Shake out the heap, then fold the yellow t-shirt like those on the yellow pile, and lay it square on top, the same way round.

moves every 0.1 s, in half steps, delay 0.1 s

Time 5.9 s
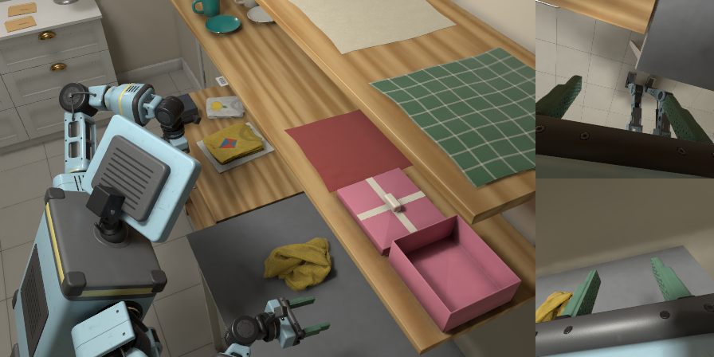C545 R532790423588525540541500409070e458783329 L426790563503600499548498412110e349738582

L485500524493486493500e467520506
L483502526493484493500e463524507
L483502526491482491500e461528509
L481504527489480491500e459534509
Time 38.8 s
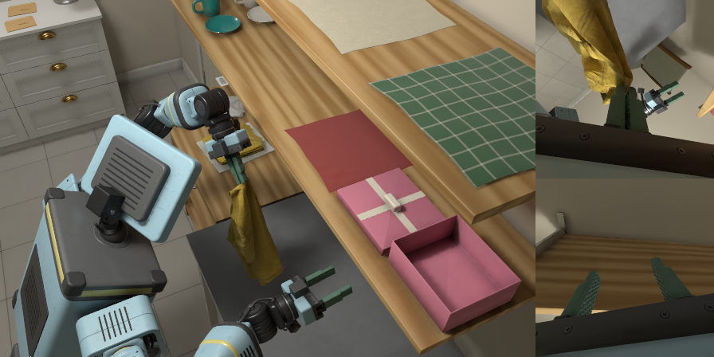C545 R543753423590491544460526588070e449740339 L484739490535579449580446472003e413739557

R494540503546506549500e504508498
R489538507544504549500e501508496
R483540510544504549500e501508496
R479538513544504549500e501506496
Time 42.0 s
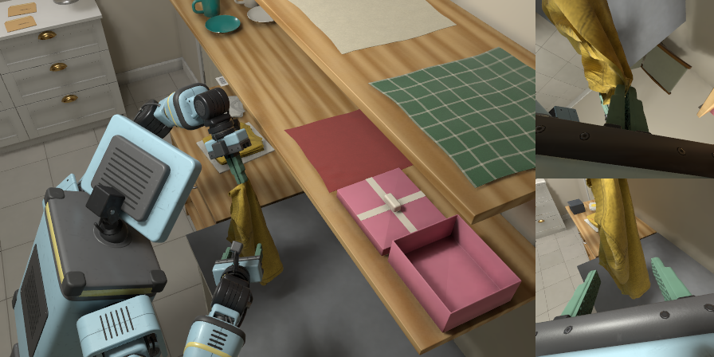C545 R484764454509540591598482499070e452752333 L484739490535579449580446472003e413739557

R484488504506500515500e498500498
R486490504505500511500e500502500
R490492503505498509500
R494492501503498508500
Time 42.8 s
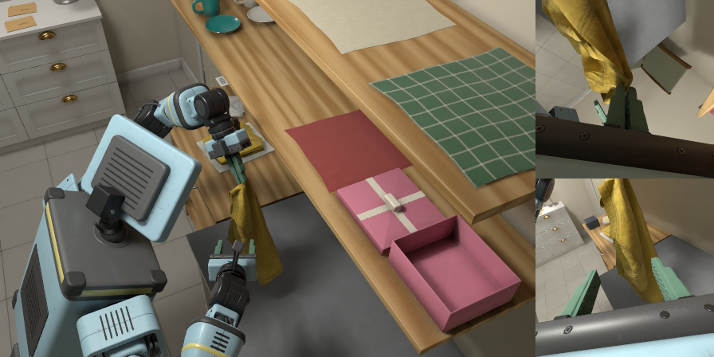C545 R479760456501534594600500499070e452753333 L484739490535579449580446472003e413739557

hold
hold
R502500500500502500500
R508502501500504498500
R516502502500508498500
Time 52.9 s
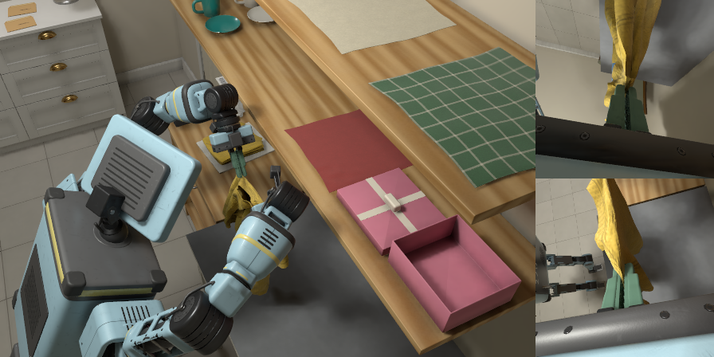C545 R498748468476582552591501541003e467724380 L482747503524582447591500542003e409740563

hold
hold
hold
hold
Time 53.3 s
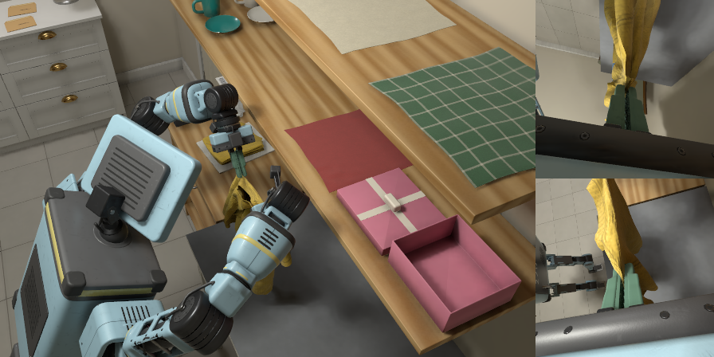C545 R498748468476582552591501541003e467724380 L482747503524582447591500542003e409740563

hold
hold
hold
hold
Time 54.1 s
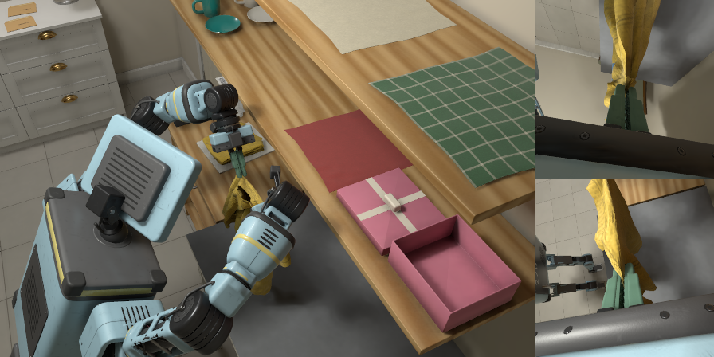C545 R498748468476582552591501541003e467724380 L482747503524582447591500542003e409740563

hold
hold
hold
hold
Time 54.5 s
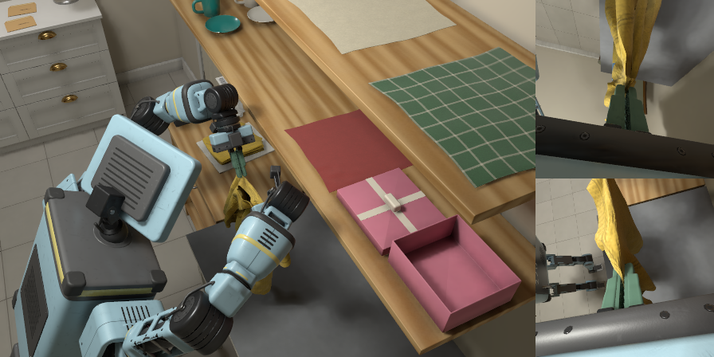C545 R498748468476582552591501541003e467724380 L482747503524582447591500542003e409740563

R497504476500498498500e503512475 L501496474502500502500
R497508456e505522455 L502494451
R497506462e504518465 L501494460
L500498484
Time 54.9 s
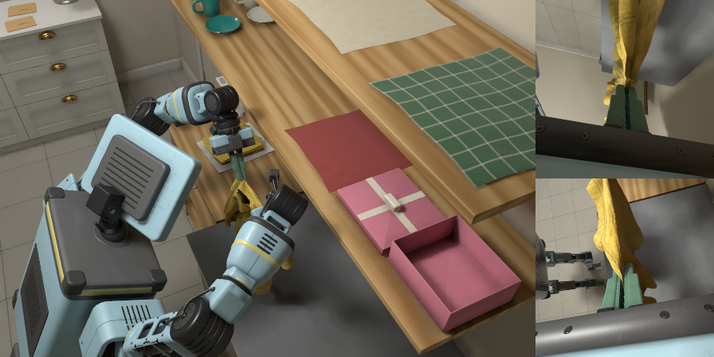C545 R498749466476582552591500542003e468727375 L482746500523582448591501542003e411738560

R498500502
hold
hold
hold
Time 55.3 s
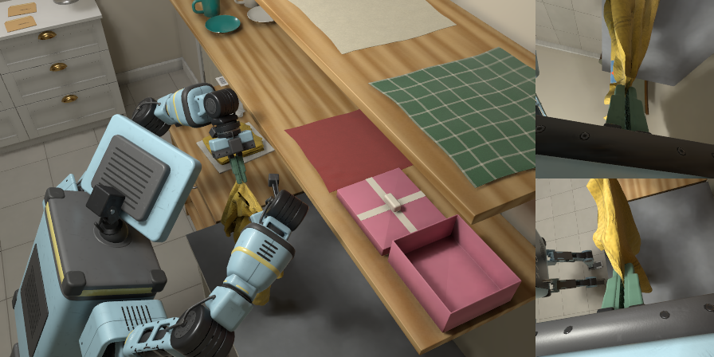C545 R498749463476582552591500542003e468728374 L483746496524582448591500542003e411738559

L500498498
hold
hold
hold
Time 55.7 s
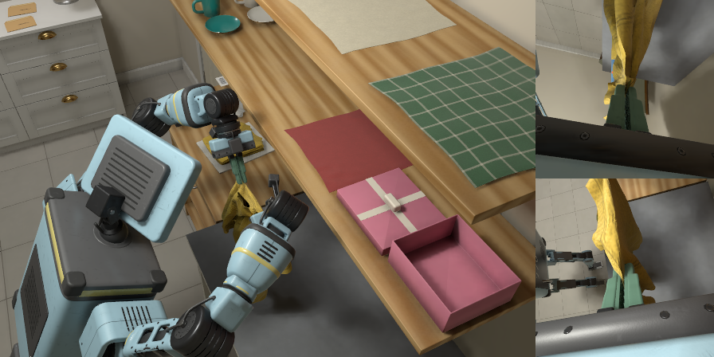C545 R498749462476582552591500542003e468728374 L483746496524582448591500542003e411738559

hold
hold
hold
R528558511 L528556513
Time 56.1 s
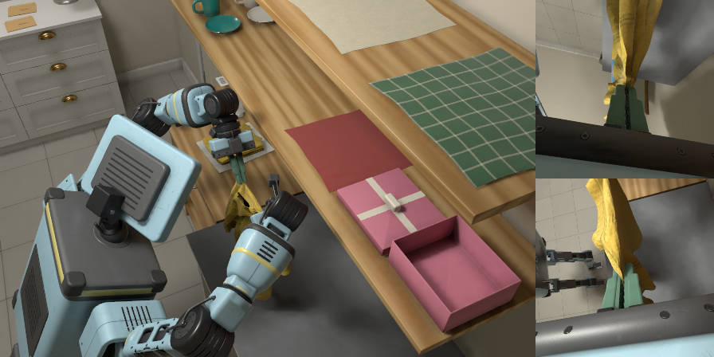C545 R498749462476582552591500542003e468728374 L483746496524582448591500542003e411738559

R551606522 L549606522e519552526
R545588519 L543588519e514540518
R513520504 L513520506
R468440486 L468440488
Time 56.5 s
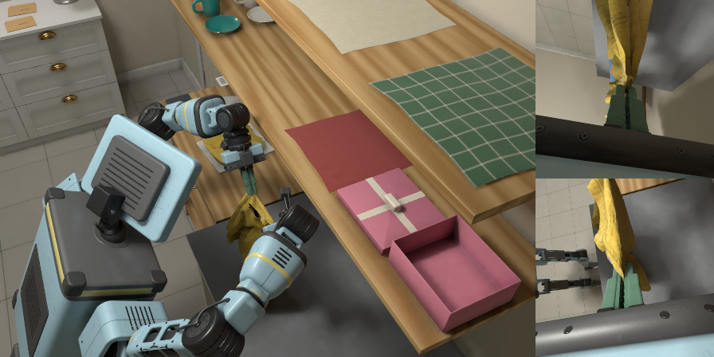C545 R505764466475582552591501542003e473732375 L490761499523582448591501541003e414745562

R444392475 L445394477
R459418481e475476493 L460420483
R493482495 L492482497
R534560514 L532560514e510524513
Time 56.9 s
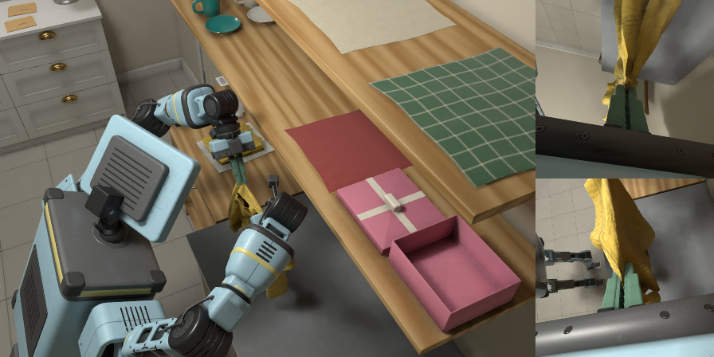C545 R497749462477582552591499542003e468727374 L482745496524582448591499542003e411738559

R553604524 L553604524e517548524
R538580517 L538578517
R508518503 L509518505
R470442486 L470442488
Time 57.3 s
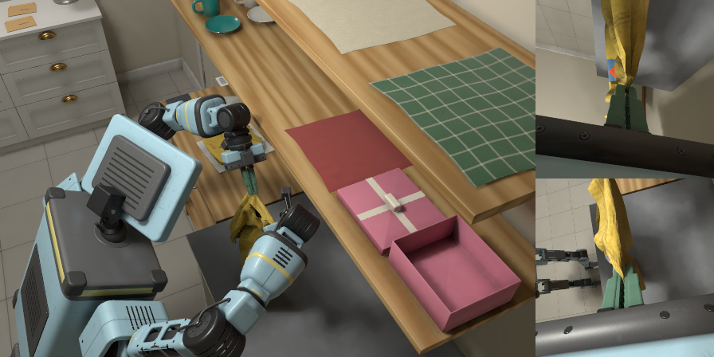C545 R504763465475582552591501542003e473732375 L489760499523582448591501541003e414745562

R449396476 L447396478
R460418483e473476493 L458420483
R489480495e496498499 L490482497
R532558512e523522503 L532560514e510524513
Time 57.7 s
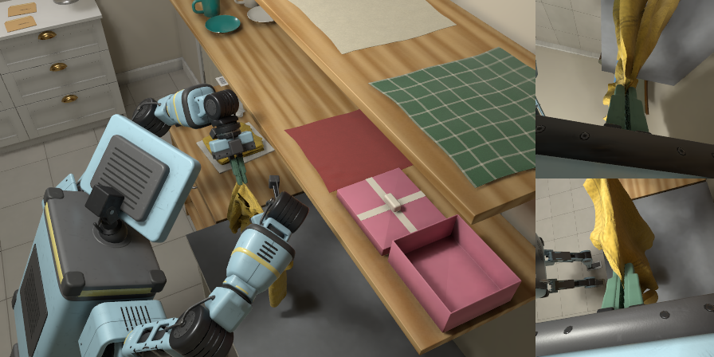C545 R498750462477582552591499542003e468727374 L483746496524582448591500542003e411738559

R553604524e537536508 L553604524e517546522
R538580517 L540578517
R508520503 L509520505
R472440485 L468440488
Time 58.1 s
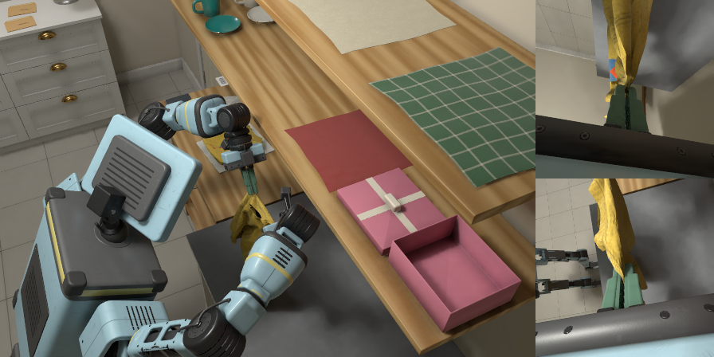C545 R505764466475582552591501542003e473732375 L490761499523582448591501541003e414745562

R449396476 L447396478
R460420483 L460420483
R487472494 L485474496
R504500501 L504502503
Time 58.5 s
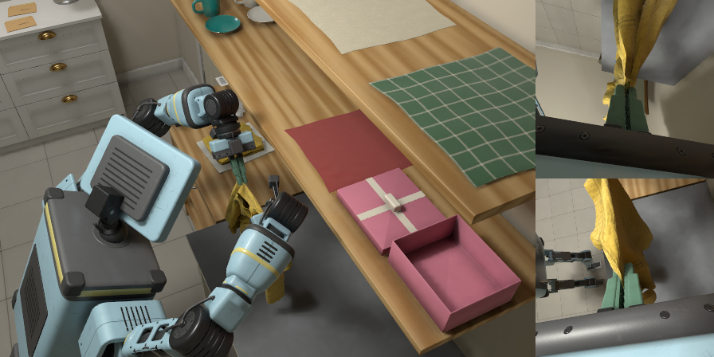C545 R497749462477582552591499542003e468727374 L482745496524582448591499542003e411738559

hold
hold
hold
hold
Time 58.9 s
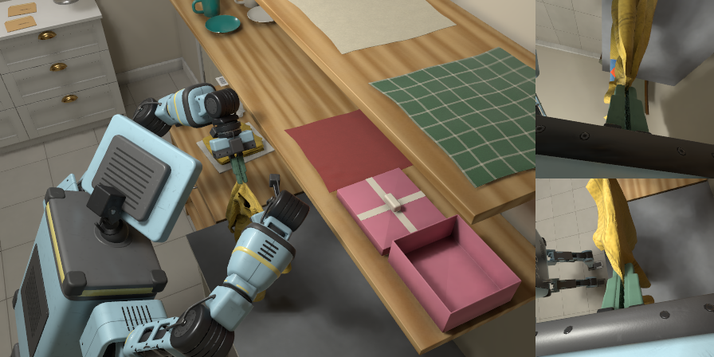C545 R498749462476582552591500542003e468727374 L483746496523582448591500542003e412738559

hold
hold
hold
hold
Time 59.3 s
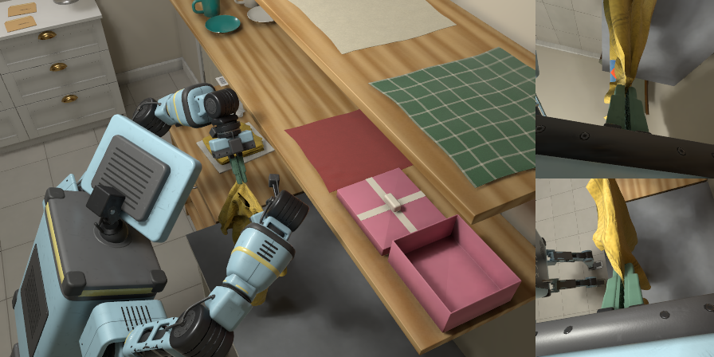C545 R498749462476582552591500542003e468727374 L483746496524582448591500542003e412738559

hold
L500500500
hold
hold
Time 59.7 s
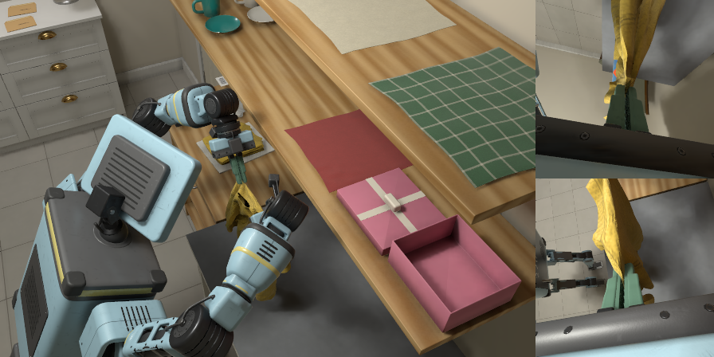C545 R498749462476582552591500542003e468727374 L483746496524582448591500542003e412738559

hold
hold
hold
hold
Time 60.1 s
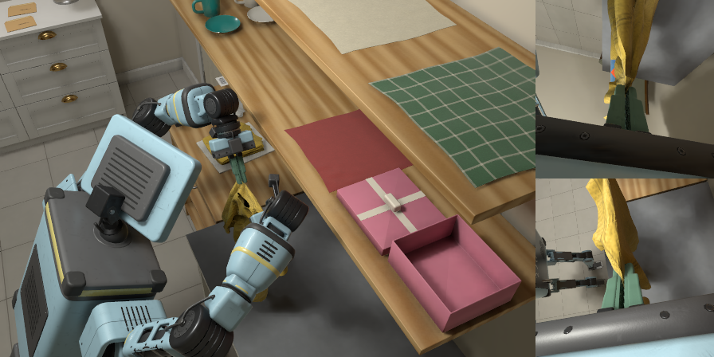C545 R498749462476582552591500542003e468727374 L483746496524582448591500542003e412738559

hold
hold
hold
hold
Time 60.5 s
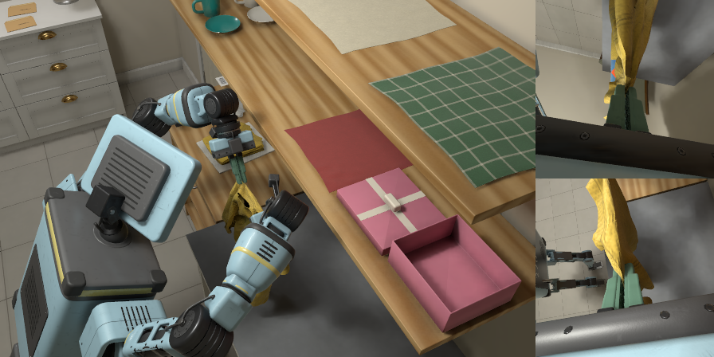C545 R498749462476582552591500542003e468727374 L483746496524582448591500542003e412738559

hold
hold
hold
hold
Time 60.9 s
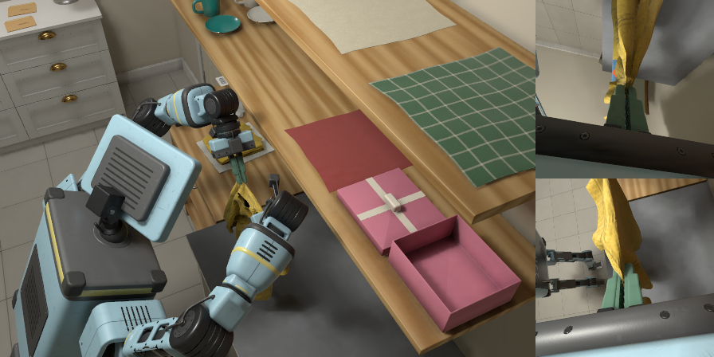C545 R498749462476582552591500542003e468727374 L483746496524582448591500542003e412738559

hold
hold
hold
hold
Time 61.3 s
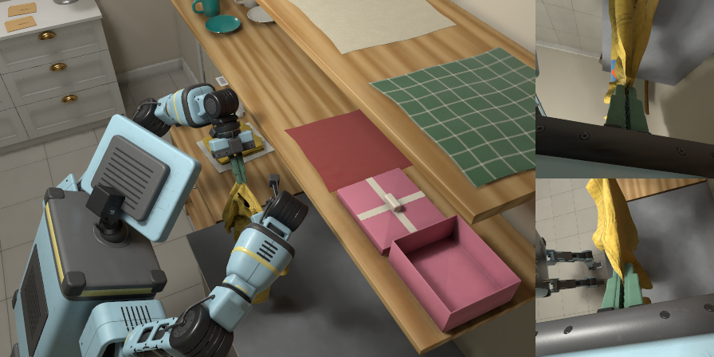C545 R498749462476582552591500542003e468727374 L483746496524582448591500542003e412738559

hold
hold
hold
hold
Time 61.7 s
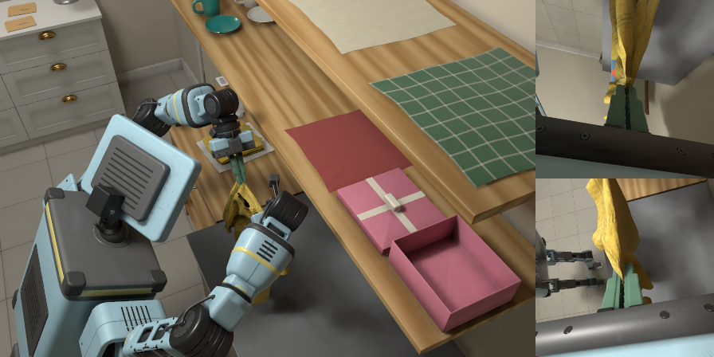C545 R498749462476582552591500542003e468727374 L483746496524582448591500542003e412738559

hold
hold
hold
L500500500500500500527
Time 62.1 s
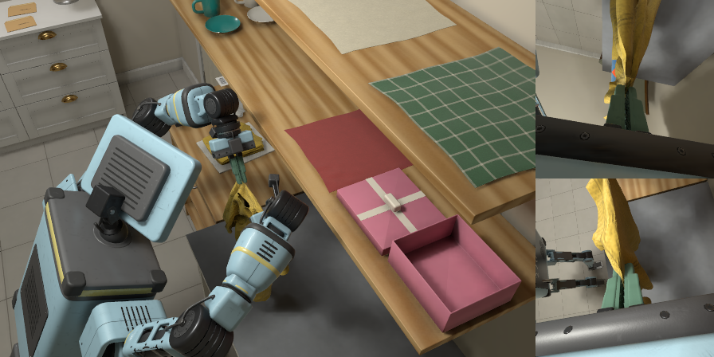C545 R498749462476582552591500542003e468727374 L483746496524582448591500542003e412738559

hold
hold
hold
hold
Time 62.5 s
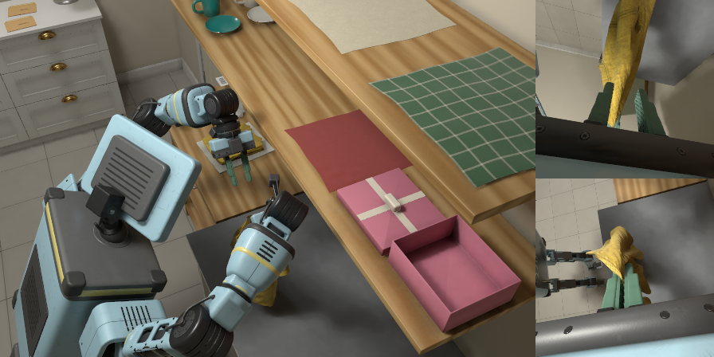C545 R498749462476582552591500542003e468727374 L483746496524582448591500542030e412738559

hold
hold
hold
L500500502
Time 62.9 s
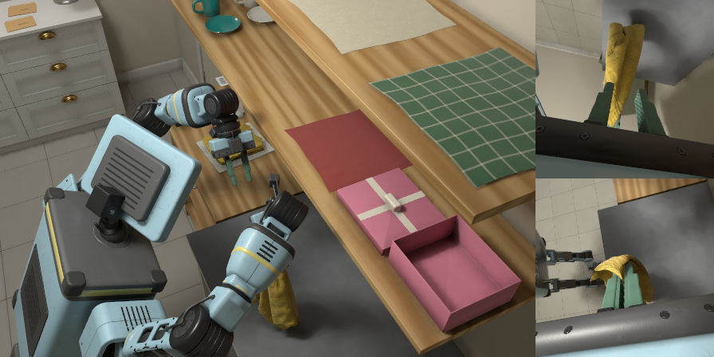C545 R498749462476582552591500542003e468727374 L483746496524582448591500542030e412738559

hold
L500500502
hold
hold
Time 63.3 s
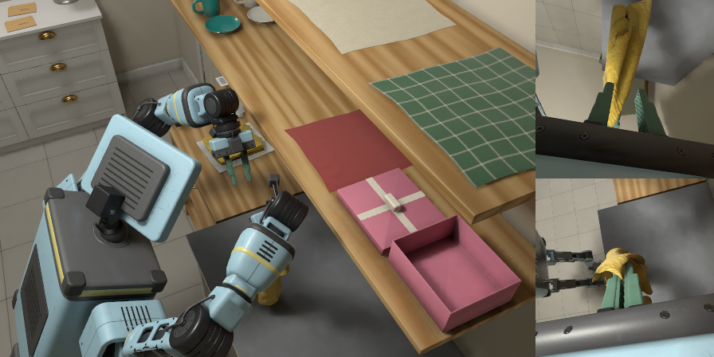C545 R498749462476582552591500542003e468727374 L483746496524582448591500542030e412738559

hold
hold
hold
L493484509500500500510
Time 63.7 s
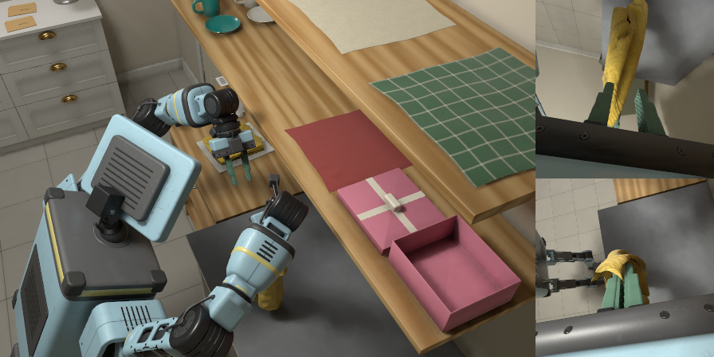C545 R498749462476582552591500542003e468727374 L483746496524582448591500542030e412738559

L488472518502502498512
L488482518503512490500
L492502513504522479500e487506522
L496514513505526475500
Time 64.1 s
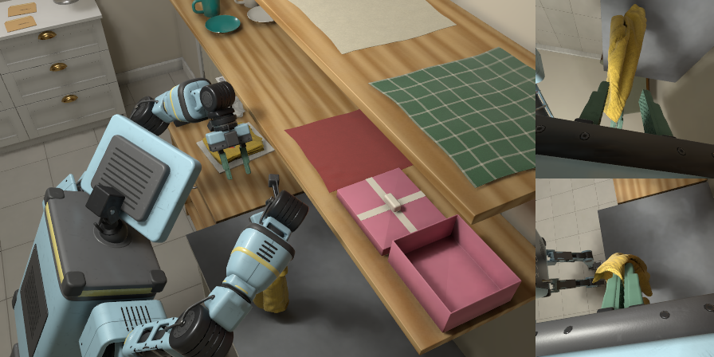C545 R498749462476582552591500542003e468727374 L481742499525582448593495536042e410737560

L496514513507526473503
L495514511505528473500
L493514511505528473500
L494514513505526473500
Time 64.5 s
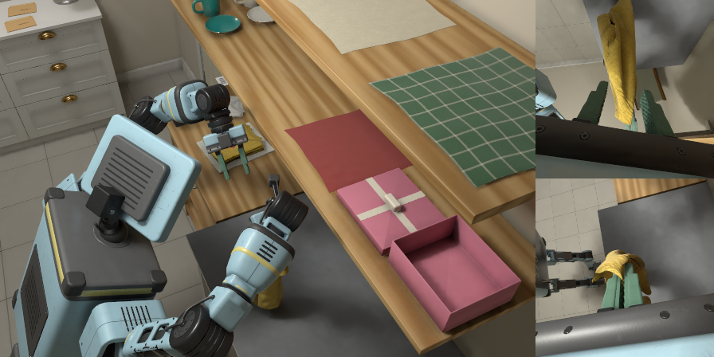C545 R498749462476582552591500542003e468727374 L480745501529579446596477519045e407741566

L496514513505526473504
L495514511507526475500
L493514511507526475500
L493514511505528475500
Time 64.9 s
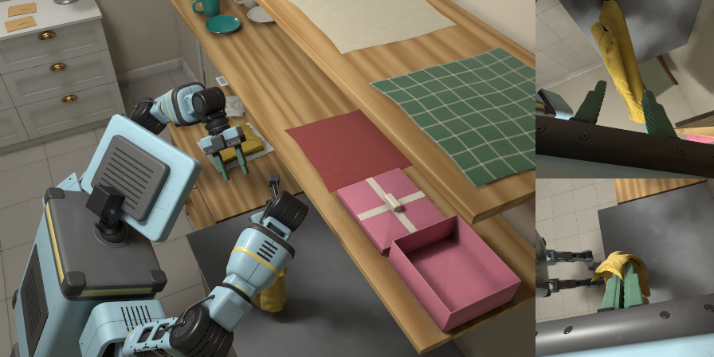C545 R498749462476582552591500542003e468727374 L478748504534575443590456496049e406747572

L493514511505528473504e491524521
L493514511505526473500e489524522
L493514511505526475500e490524519
L493514511505526475500
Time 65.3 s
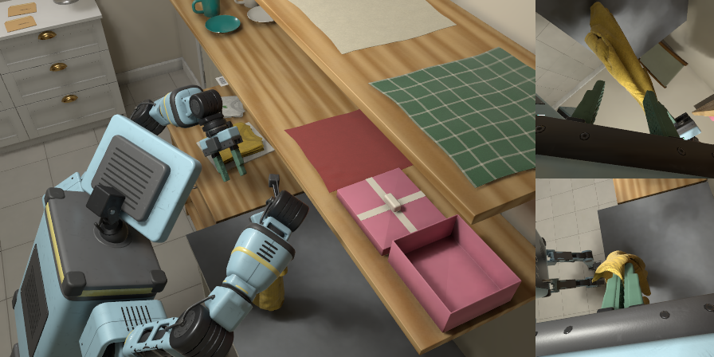C545 R498749462476582552591500542003e468727374 L477751506536571439577440476053e403753577

L493514511505528473503
L493514511505528473500
L493514511507526475500
L493512511507526475500
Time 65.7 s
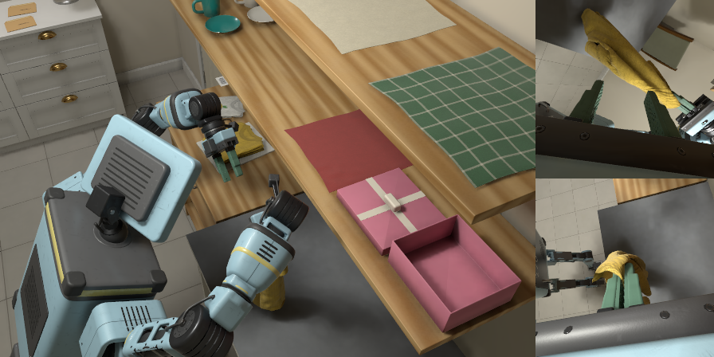C545 R498749462476582552591500542003e468727374 L475754508537567435560430461056e402759581

L493512511505526473504
L493514511505526473500
L493514511505526475500
L495518505509524473500
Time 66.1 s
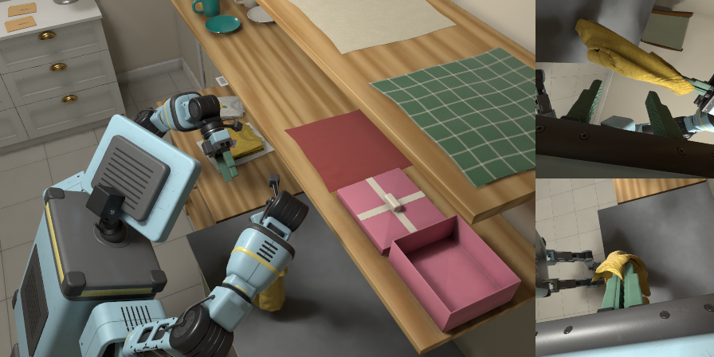C545 R498749462476582552591500542003e468727374 L474757511536562431533422447060e400766584

L498522498510520470500
L500524496510518469500e487522512
L502524498510518469503
L502524498510518469500
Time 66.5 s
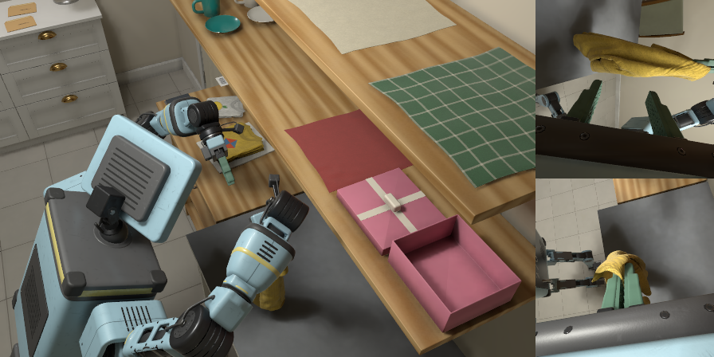C545 R498749462476582552591500542003e468727374 L473762511539559430506422438060e399771586

L502524498508518469500
L500524498508518469500
L500524498510518469500
L500524496510518469500
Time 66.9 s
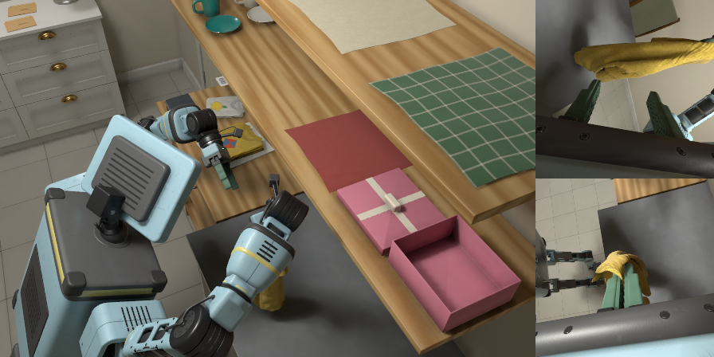C545 R498749462476582552591500542003e468727374 L473767510543555428479429433063e397777587

L500524496510516469500
L500524496510516469503e489520505
L500524498510518469500
L500524498510518469500
